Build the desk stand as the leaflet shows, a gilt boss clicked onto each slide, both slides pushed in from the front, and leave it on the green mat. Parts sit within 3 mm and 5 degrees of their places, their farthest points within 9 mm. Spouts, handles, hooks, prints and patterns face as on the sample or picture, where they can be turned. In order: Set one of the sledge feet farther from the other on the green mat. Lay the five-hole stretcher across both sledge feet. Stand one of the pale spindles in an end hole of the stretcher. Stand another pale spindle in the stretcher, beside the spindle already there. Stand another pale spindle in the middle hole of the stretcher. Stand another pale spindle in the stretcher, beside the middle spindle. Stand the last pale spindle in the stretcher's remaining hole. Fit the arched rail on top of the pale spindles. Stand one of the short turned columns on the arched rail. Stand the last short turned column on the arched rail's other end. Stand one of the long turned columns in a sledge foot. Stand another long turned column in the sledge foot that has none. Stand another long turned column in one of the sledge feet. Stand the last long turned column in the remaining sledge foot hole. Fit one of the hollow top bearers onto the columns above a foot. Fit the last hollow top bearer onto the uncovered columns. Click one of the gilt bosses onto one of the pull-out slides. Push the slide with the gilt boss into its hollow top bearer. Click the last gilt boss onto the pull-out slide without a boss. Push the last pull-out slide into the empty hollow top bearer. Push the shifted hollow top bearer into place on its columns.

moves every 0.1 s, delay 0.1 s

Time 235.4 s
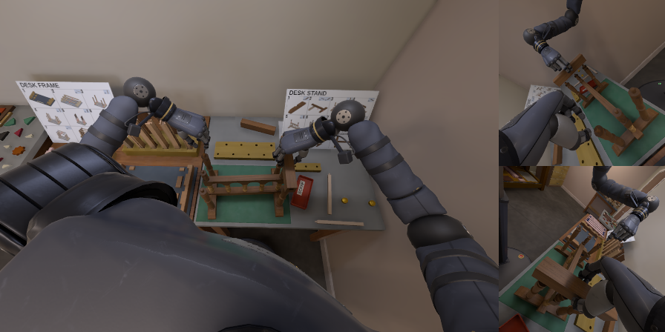C562 R532631322498600500400498498027t515524625i524566625m507566625r490542556l478542551e597600261 L458628335508600499402508519010t515471624i515436625m506457574r490459565l479461559e391602280 E527562

R499504498
R499504498500499500500
R500504498
R500504499
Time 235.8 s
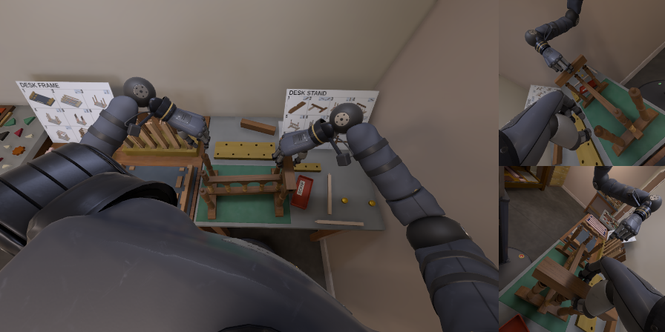C562 R532633322498600500400498497027t515524625i524566625m507566625r490542556l478542551e596600260 L458628335508600499402508519010t515471624i515436625m506457574r490459565l479461559e391602280 E527562

R500504500
hold
hold
hold
hold
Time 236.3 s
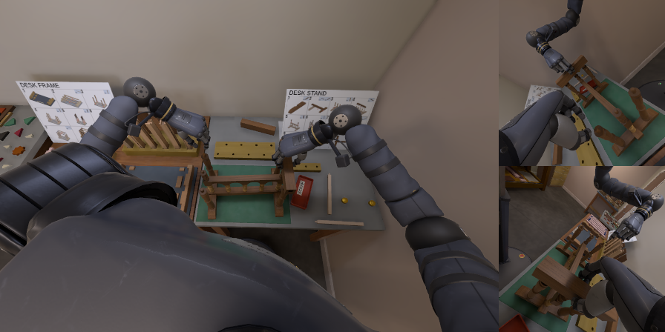C562 R532634322498600500400498497026t515524625i524566625m507566625r490542556l478542551e596601260 L458628335508600499402508519010t515471624i515436625m506457574r490459565l479461559e391602280 E527562

hold
R500501500
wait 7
R500499499
R500498499
R500497500
R500496500
R500495500
hold
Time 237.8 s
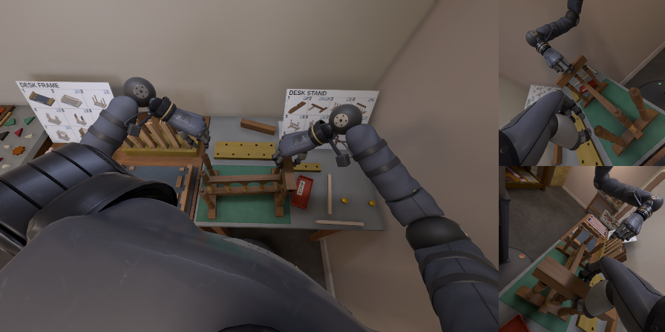C562 R532634321498600500400498497027t515524625i524566625m507566625r490542556l478542551e596601260 L458628335508600499402508519010t515471624i515436625m506457574r490459565l479461559e391602280 E527562

hold
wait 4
R500500500
R500501500
R500502500
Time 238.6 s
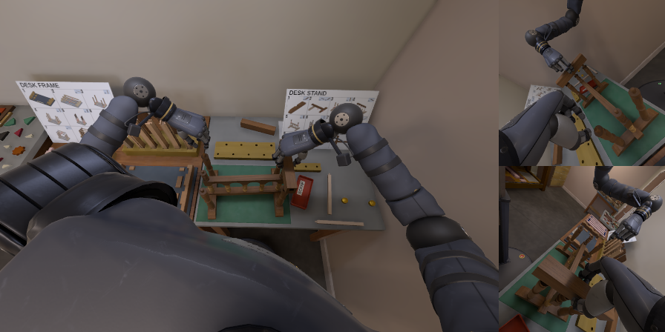C562 R532633322498600500400498497027t515524625i524566625m507566625r490542556l478542551e596600260 L458628335508600499402508519010t515471624i515436625m506457574r490459565l479461559e391602280 E527562

R500502500
R500502500i499494498r500501499
R500502500
hold
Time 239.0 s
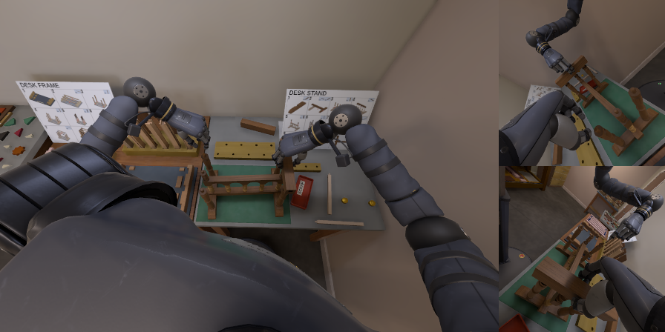C562 R532634322498600500400498497026t515524625i524566625m507566625r490542556l478542551e596601260 L458628335508600499402508519010t515471624i515436625m506457574r490459565l479461559e391602280 E527562

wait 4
R500501499
hold
hold
R500501500
hold
hold
R500500500
R500499500
R500498500
R500496500
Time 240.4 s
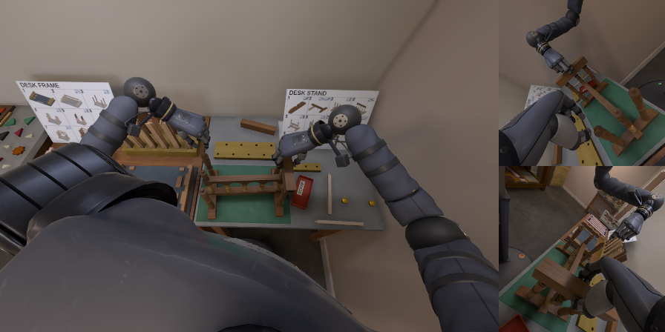C562 R532634322498600500400498497026t515524625i524566625m507566625r490543556l478542551e596601260 L458628335508600499402508519010t515471624i515436625m506457574r490459565l479461559e391602280 E527562

R500496500
R500496500
hold
hold
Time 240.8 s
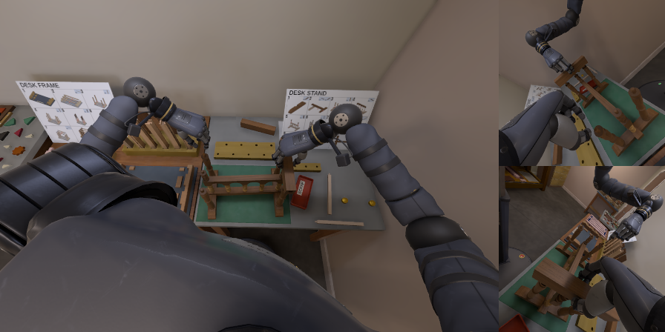C562 R532633322498600500400498497026t515524625i524566625m507566625r490543556l478542551e596600260 L458628335508600499402508519010t515471624i515436625m506457574r490459565l479461559e391602280 E527562

hold
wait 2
R500499499500500499500
hold
R500500500500500499500
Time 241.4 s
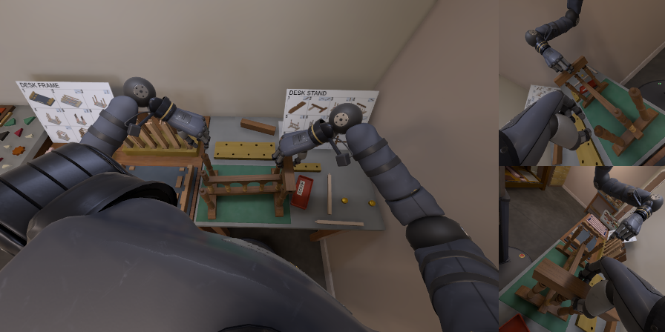C562 R532633322499600500400499497026t515524625i524566625m507566625r490543556l478542551e596600260 L458628335508600499402508519010t515471624i515436625m506457574r490459565l479461559e391602280 E527562

R500501500
R500502500
R500503499
hold
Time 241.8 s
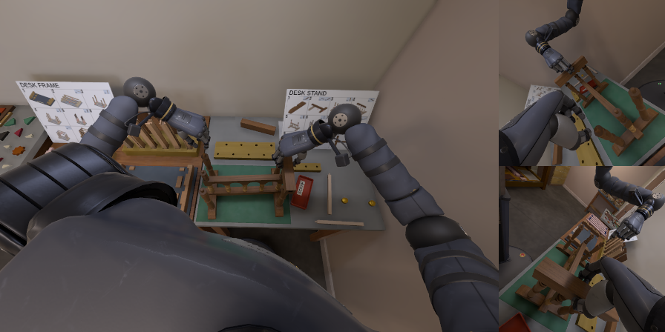C562 R532634322500600500400500497026t515524625i524566625m507566625r490543556l478542551e596600260 L458628335508600499402508519010t515471624i515436625m506457574r490459565l479461559e391602280 E527562

R500501499
hold
hold
hold
hold
R500501500
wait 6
R500499500
R500498500
R500496500
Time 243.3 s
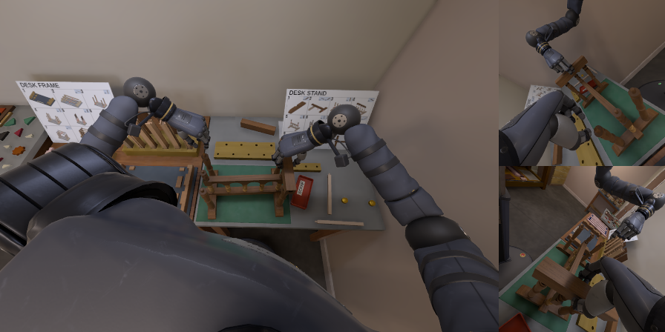C562 R532634322500600500400500497026t515524625i524565625m507566625r490543556l478542551e596601260 L458628335508600499402508519010t515471624i515436625m506457574r490459565l479461559e391602280 E527562

hold
R500496500
hold
hold
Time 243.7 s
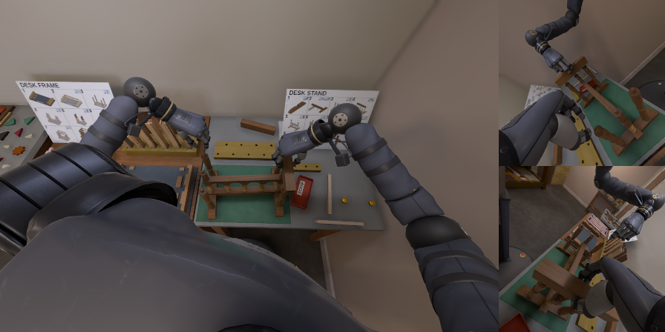C562 R532633322500600500400500497026t515524625i524566625m507566625r490543556l478542551e596600260 L458628335508600499402508519010t515471624i515436625m506457574r490459565l479461559e391602280 E527562

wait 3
Ri500496499m499495499
hold
R500500499
R500501499
R501503499
R501503500
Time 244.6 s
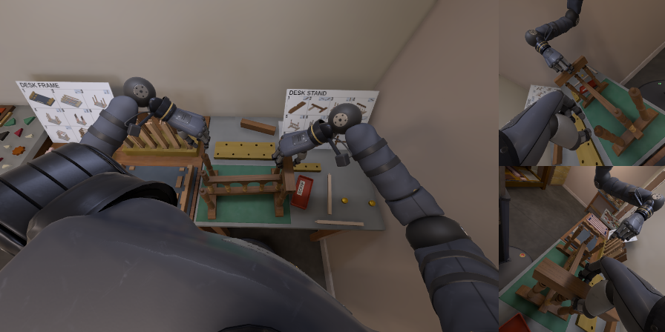C562 R532634321500600500400500497026t515524625i524566625m506566625r490543556l478542551e596600260 L458628335508600499402508519010t515471624i515436625m506457574r490459565l479461559e391602280 E527562

R500502500
hold
hold
hold
hold
R500501500
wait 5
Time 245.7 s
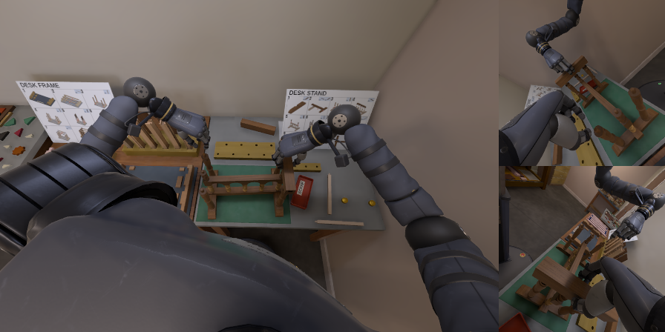C562 R532634322500600500400500497026t515524625i524566625m506565626r490543556l478542551e596601260 L458628335508600499402508519010t515471624i515436625m506457574r490459565l479461559e391602280 E527562

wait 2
R500500500
R500498500
R500497500
R500496500
R500496500
R500497499
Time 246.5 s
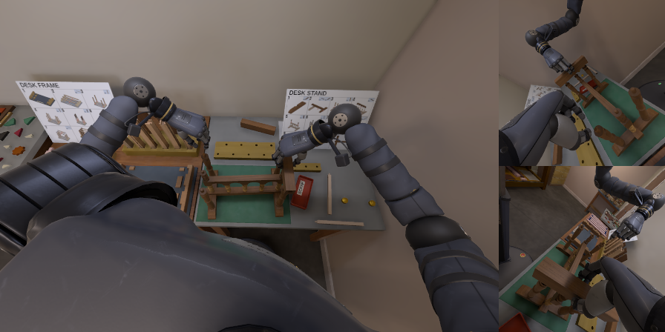C562 R532634322500600500400500497027t515524625i524566625m506566626r490543556l478542551e596600260 L458628335508600499402508519010t515471624i515436625m506457574r490459565l479461559e391602280 E527562

hold
hold
R500499500t499510498i499495499
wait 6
R500500499500499500500
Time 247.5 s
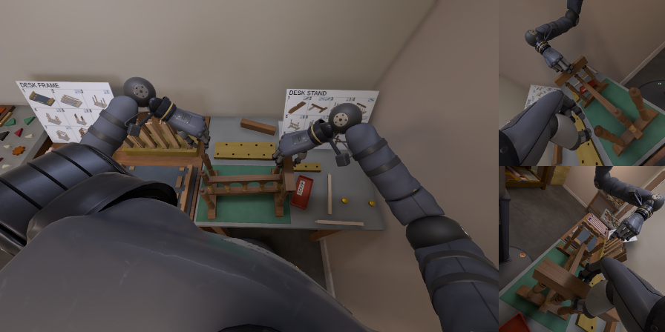C562 R532633321500600500400500497027t515524625i524566625m506566626r490543556l478542551e596600260 L458628335508600499402508519010t515471624i515436625m506457574r490459565l479461559e391602280 E527562

R500501499
R500503499
R500503500
R500502500
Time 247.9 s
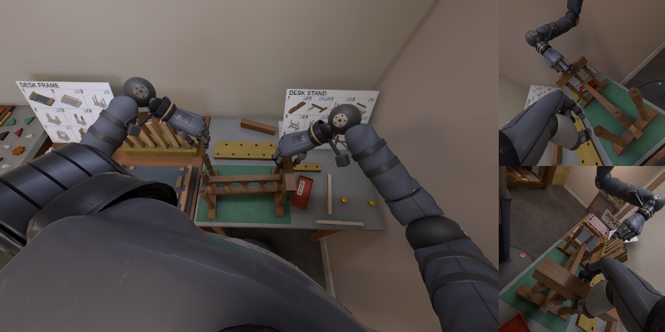C562 R532634321500600500400500496026t514524625i524566625m506566626r490543556l478542551e596600260 L458628335508600499402508519010t515471624i515436625m506457574r490459565l479461559e391602280 E527562

hold
R500501500
hold
hold
hold
hold
R500502500
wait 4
R500501500
R500500500t501510498
R500498500
R500497500
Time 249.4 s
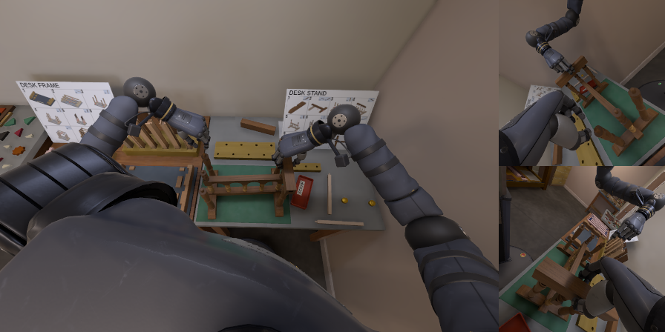C562 R532634322500600500400500496026t514524625i524566625m506566626r490543556l478542551e596601260 L458628335508600499402508519010t515471624i515436625m506457574r490459565l479461559e391602280 E527562

R500496500
R500496500
R500497499
hold
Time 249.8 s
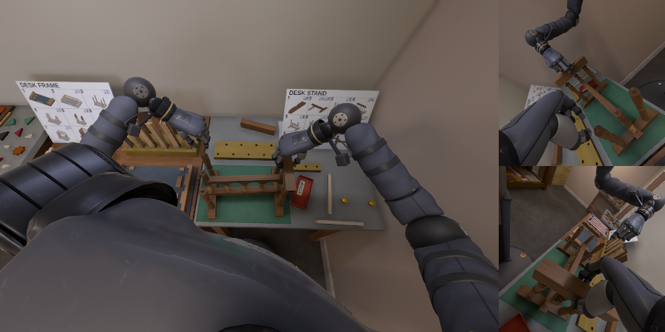C562 R532633321500600500400500496027t515524625i524566625m506566626r490543556l478542551e596600260 L458628335508600499402508519010t515471624i515436625m506457574r490459565l479461559e391602280 E527562

hold
R500499500
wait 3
R501499500500500501500
hold
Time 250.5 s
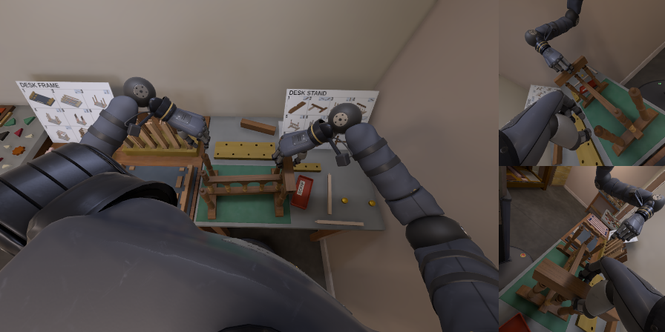C562 R532633321499600500400499496027t515524625i524566625m506566626r490543556l478542551e596600260 L458628335508600499402508519010t515471624i515436625m506457574r490459565l479461559e391602280 E527562

R501500499500500501500
hold
R501502499499500501500
R500503500
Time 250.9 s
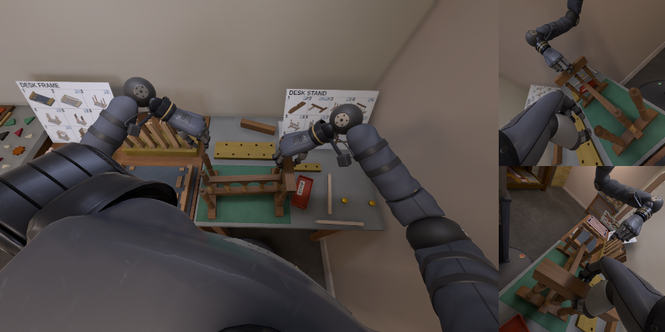C562 R532633321498600500400498496027t515524625i524566625m506566626r490543556l478542551e596601260 L458628335508600499402508519010t515471624i515436625m506457574r490459565l479461559e391602280 E527562

R500503500
hold
R500501500
hold
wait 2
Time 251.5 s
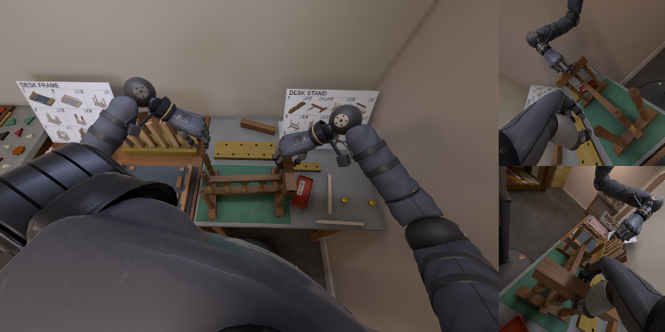C562 R532634321497600499400497496026t515524625i524566625m506566626r490543556l478542551e596601260 L458628335508600499402508519010t515471624i515436625m506457574r490459565l479461559e391602280 E527562

hold
hold
R500502499
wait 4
R501501500
R501500500
R501498500
R500497500
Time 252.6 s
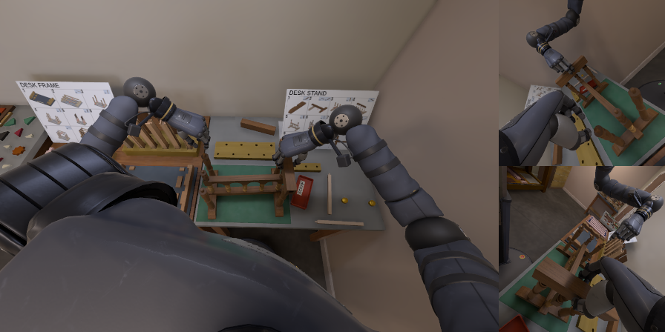C562 R532634321498600499400497496026t515524625i524566625m506566626r490543556l478542551e596601260 L458628335508600499402508519010t515471624i515436625m506457574r490459565l479461559e391602280 E527562

R500496500
R500496500
hold
hold
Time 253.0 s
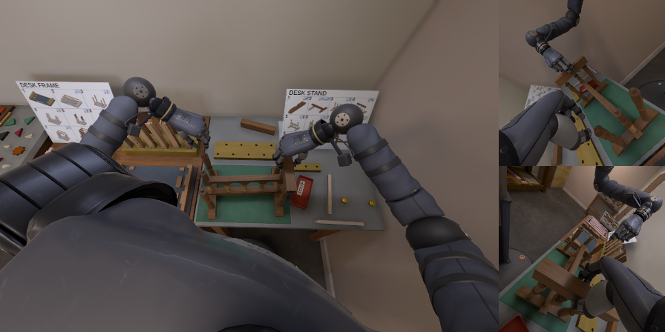C562 R532633321498600499400497496026t515524625i524566625m506566626r490543556l478542551e596601260 L458628335508600499402508519010t515471624i515436625m506457574r490459565l479461559e391602280 E527562

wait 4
R499499499
R499500499
R499501499
R500503500
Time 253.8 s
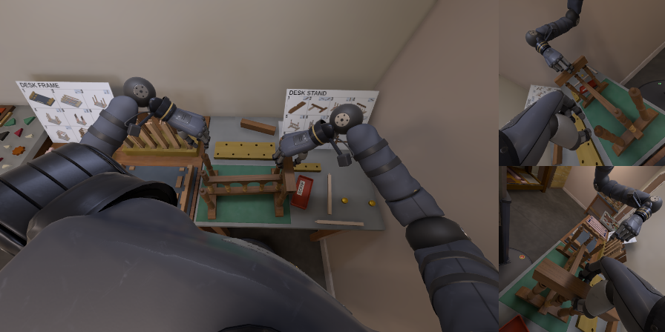C562 R532634321497600499400497496026t515524625i524566625m506566626r490543556l478542551e596601260 L458628335508600499402508519010t515471624i515436625m506457574r490459565l479461559e391602280 E527562

R500503500
R500502500
R500501499
hold
hold
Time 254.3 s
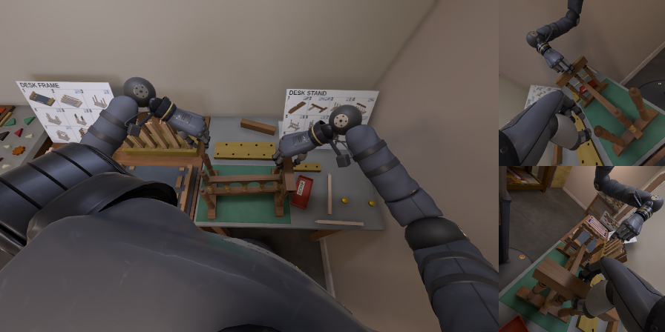C562 R532634321497600499400497496026t515524625i524566625m506566626r490543556l478542551e596601260 L458628335508600499402508519010t515471624i515436625m506457574r490459565l479461559e391602280 E527562

hold
R500501500
hold
hold
R500502500
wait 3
R500501500
R500500500
R500498500
R500497500
R500496500e503496501
R500496500
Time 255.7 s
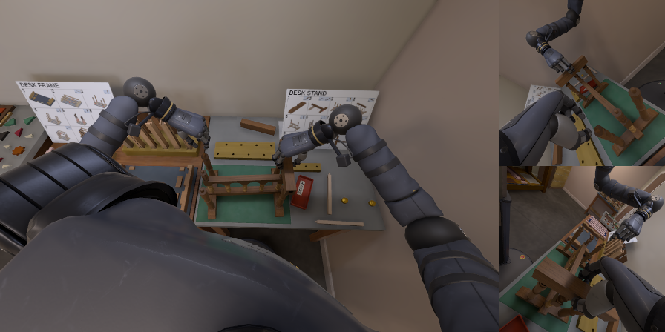C562 R532634321498600499400498496026t515524625i524566625m506566626r490543556l478542551e596601260 L458628335508600499402508519010t515471624i515436625m506457574r490459565l479461559e391602280 E527562

hold
hold
hold
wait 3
R501499499
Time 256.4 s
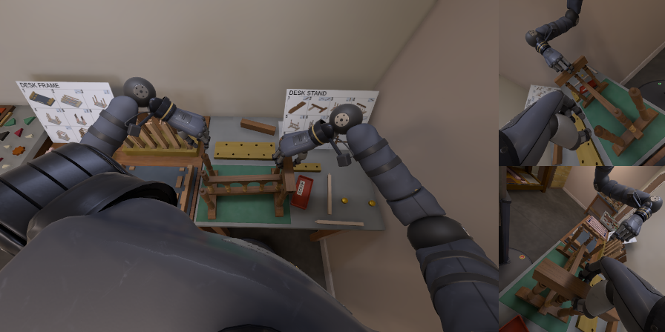C562 R532633321498600499400497496026t515524625i524566625m506566626r490543556l478542551e597600260 L458628335508600499402508519010t515471624i515436625m506457574r490459565l479461559e391602280 E527562

hold
R501500499
R500502500
R500503500
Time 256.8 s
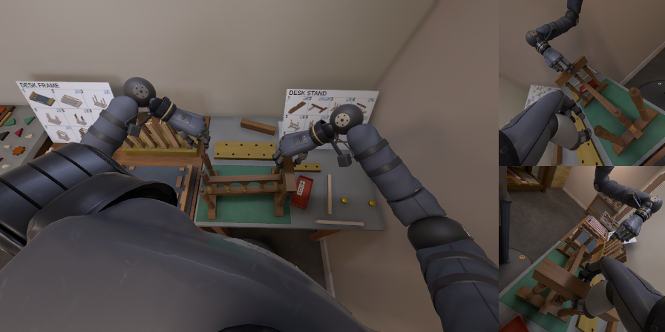C562 R532634321497600499400497496026t515524625i524566625m506566626r490543556l478542551e597600260 L458628335508600499402508519010t515471624i515436625m506457574r490459565l479461559e391602280 E527562

R500503499
hold
R500501499
hold
hold
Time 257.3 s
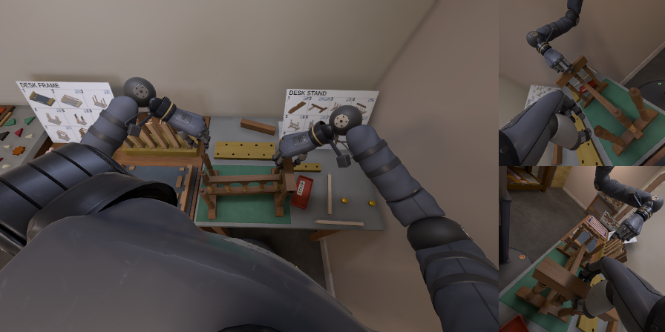C562 R532635321497600499400497496026t515524625i524566625m506566626r490543556l478542551e597600260 L458628335508600499402508519010t515471624i515436625m506457574r490459565l479461559e391602280 E527562

hold
hold
R500501500
R500502500
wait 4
R501501500
R501500500
R500498500t502509498i499494498m500494498
R500497500
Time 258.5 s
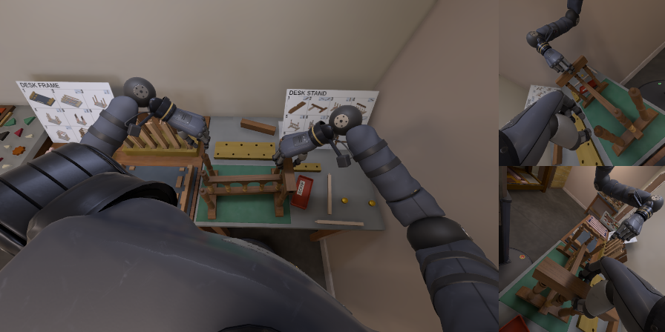C562 R532634321498600499400498496026t515524625i524566625m506566626r490543556l478542551e597600260 L458628335508600499402508519010t515471624i515436625m506457574r490459565l479461559e391602280 E527562

R500496500
R500496500
hold
Rt500511498i499496499m500496498
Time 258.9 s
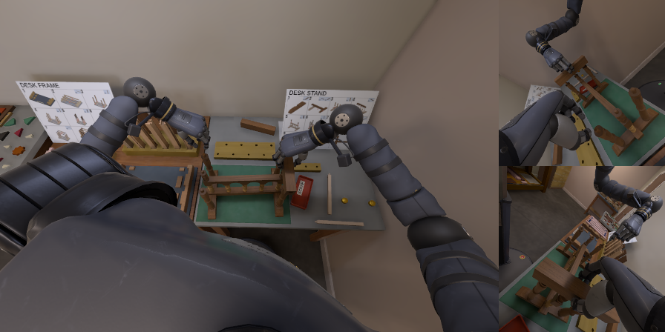C562 R532634321498600499400498496027t516523625i523565625m506564625r490543556l478542551e597600260 L458628335508600499402508519010t515471624i515436625m506457574r490459565l479461559e391602280 E527562

hold
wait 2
R500499500500500499500
hold
R499499499500499499500
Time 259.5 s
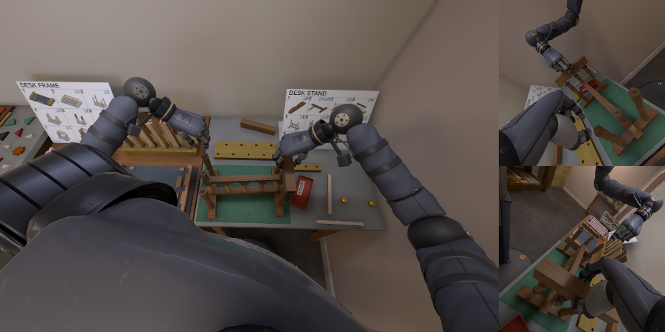C562 R532634321498600499400498496027t515523625i523565625m506565625r490543556l478542551e597600260 L458628335508600499402508519010t515471624i515436625m506457574r490459565l479461559e391602280 E527562

R499500499501499499500
R500501500
R500503500500500499500
R500503500
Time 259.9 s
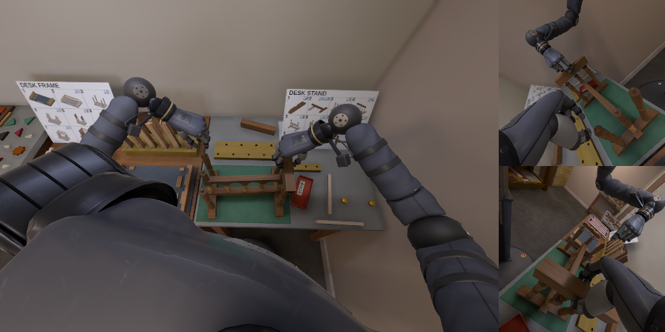C562 R532634321499600500400499495026t515523625i523565625m506565625r490543556l478542551e597600260 L458628335508600499402508519010t515471624i515436625m506457574r490459565l479461559e391602280 E527562

R500502500
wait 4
Rt499510498i500495499
R500501499
hold
R501502500
hold
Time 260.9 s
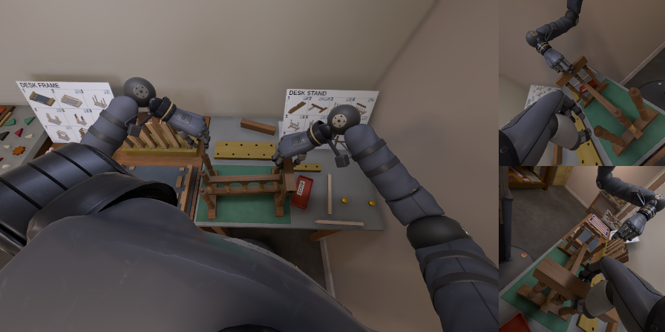C562 R532635321500600500400500495026t515523625i523565625m506565625r490543556l478542551e596600260 L458628335508600499402508519010t515471624i515436625m506457574r490459565l479461559e391602280 E527562

hold
R500501500
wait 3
R500500500
R500498500
R500497500
R500496500
R500496500
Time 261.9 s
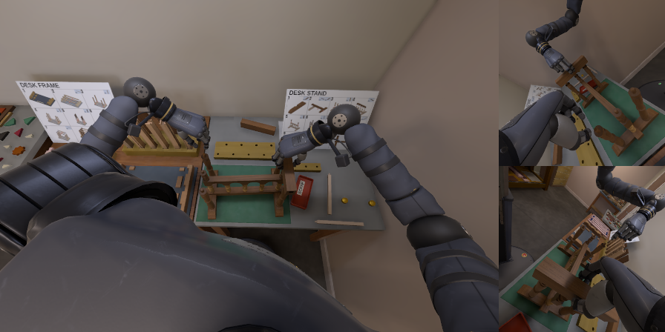C562 R532634321500600500400500495027t515523625i523565625m506565625r490543556l478542551e596600260 L458628335508600499402508519010t515471624i515436625m506457574r490459565l479461559e391602280 E527562

hold
hold
hold
hold
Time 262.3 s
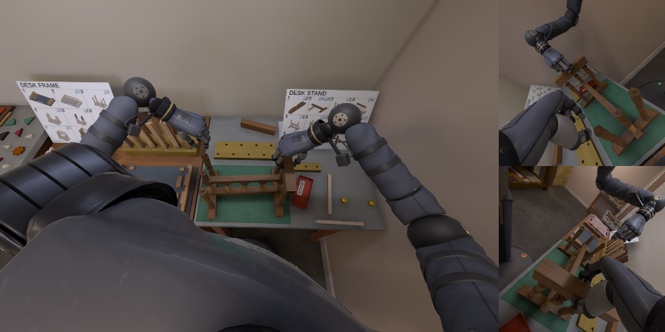C562 R532634321500600500400500495027t515523625i523565625m506565625r490543556l478542551e596600261 L458628335508600499402508519010t515471624i515436625m506457574r490459565l479461559e391602280 E527562

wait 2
R500499499500499500500
R500500499
R499501499
R499503499
R500503500
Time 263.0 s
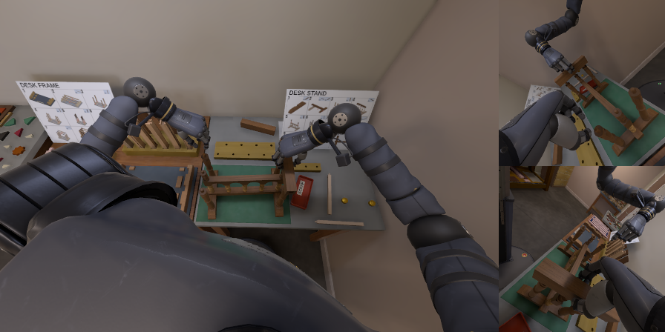C562 R532634321500600500400500494027t515523625i523565625m506565625r490543556l478542551e596600261 L458628335508600499402508519010t515471624i515436625m506457574r490459565l479461559e391602280 E527562

R501502500
hold
hold
R500501500
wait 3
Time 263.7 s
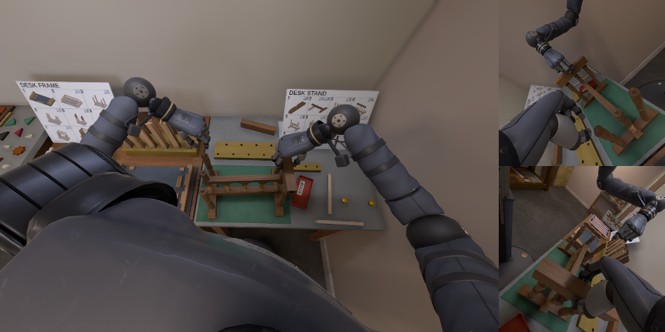C562 R532635321500600500400500494026t514523625i523565625m506565625r490543556l478542551e596600261 L458628335508600499402508519010t515471624i515436625m506457574r490459565l479461559e391602280 E527562

hold
hold
R500502500
hold
Rt501510498m500496499
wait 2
R500501500
R500500500
R501498500
R501497500
R500496500
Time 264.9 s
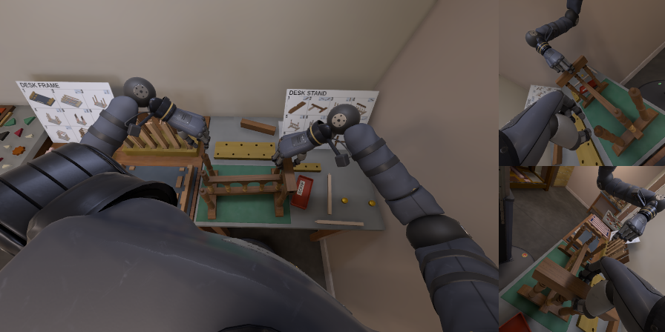C562 R532634321500600500400500494027t514523624i523565625m506565625r490543556l478542551e596600261 L458628335508600499402508519010t515471624i515436625m506457574r490459565l479461559e391602280 E527562

hold
R500497499
hold
hold
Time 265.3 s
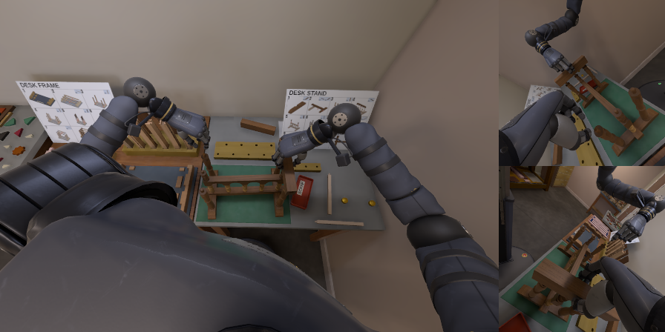C562 R532634321500600500400500494027t514523624i523565625m506565625r490543556l478542551e596600261 L458628335508600499402508519010t515471624i515436625m506457574r490459565l479461559e391602280 E527562

R500499500
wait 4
R500499500500501501500
R501499500
R501500500500501501500
R501502500
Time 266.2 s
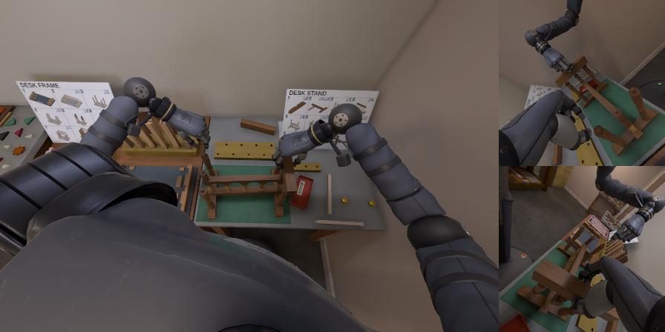C562 R532634321499600500400499495027t514523624i523565625m506565625r490543556l478542551e597600260 L458628335508600499402508519010t515471624i515436625m506457574r490459565l479461559e391602280 E527562

R500503500
R500503499t502510498
R500502499
hold
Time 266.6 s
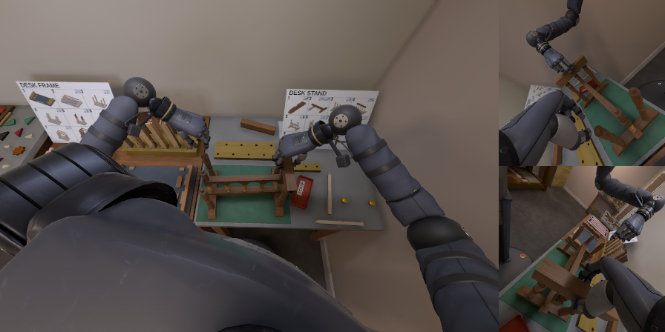C562 R532635321498600500400498496027t514524624i523565625m506566625r490543556l478542551e596600260 L458628335508600499402508519010t515471624i515436625m506457574r490459565l479461559e391602280 E527562

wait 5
R500502500
hold
hold
hold
hold
R500501500
R500500500
R500498500
R500497500
R500496500
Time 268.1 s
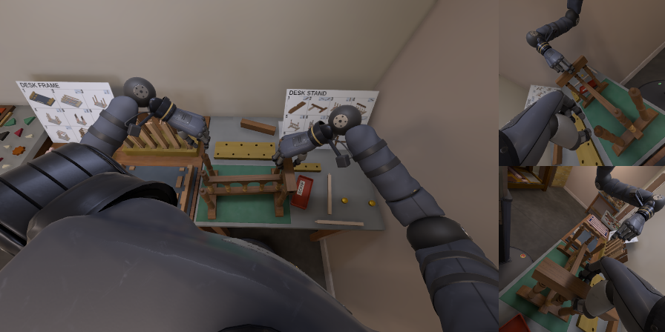C562 R532634321499600500400499495026t515524624i523565625m506566625r490543556l478542551e596600260 L458628335508600499402508519010t515471624i515436625m506457574r490459566l479461559e391602280 E527562

R500496500
hold
hold
hold
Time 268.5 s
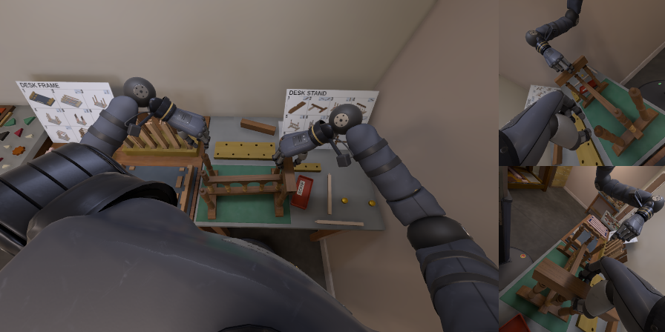C562 R532634321499600500400499496027t515524624i523565625m506566625r490543556l478542551e597600260 L458628335508600499402508519010t515471624i515436625m506457574r490459565l479461559e391602280 E527562

R500499500500501500500
R501499500
R501499499500501500500
R501499499500501500500
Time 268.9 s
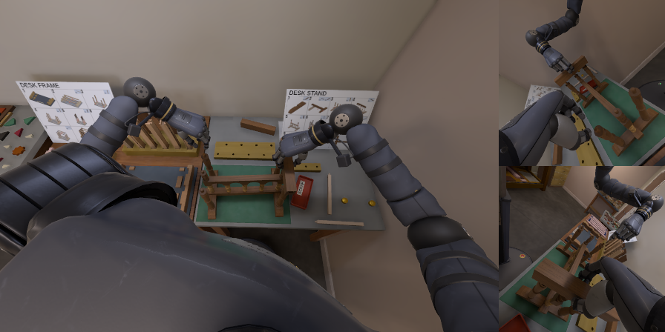C562 R532634321499600500400499496027t515524624i523565625m506565625r490543556l478542551e597600260 L458628335508600499402508519010t515471624i515436625m506457574r490459565l479461559e391602280 E527562

R501500500500501500500
R501502500500501500500
R501503499
R501503499
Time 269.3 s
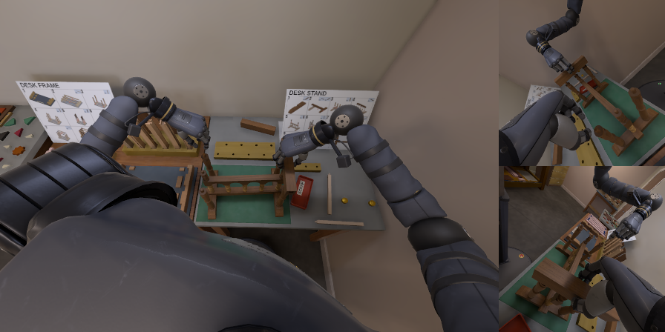C562 R532634321498600500400498498027t515524624i523565625m506566625r490543556l478542551e597600259 L458628335508600499402508519010t515471624i515436625m506457574r490459565l479461559e391602280 E527562

hold
R500501500
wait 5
R500502500
hold
hold
hold
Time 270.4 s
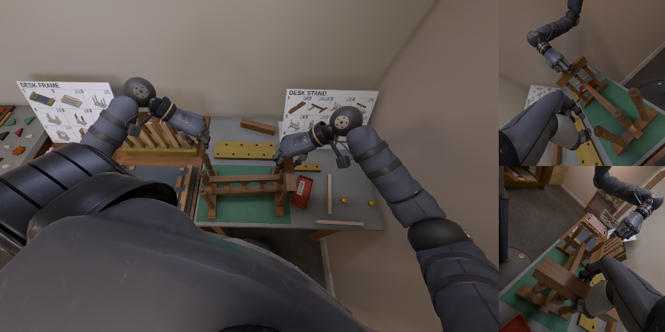C562 R533635321499600500400499498026t515524624i523565625m506565625r490543556l478542551e597601259 L458628335508600499402508519010t515471624i515436625m506457574r490459565l479461559e391602280 E527562

hold
R500501500
R500500500
R500498500
R500497500
R500496500
R500496499
R500497499
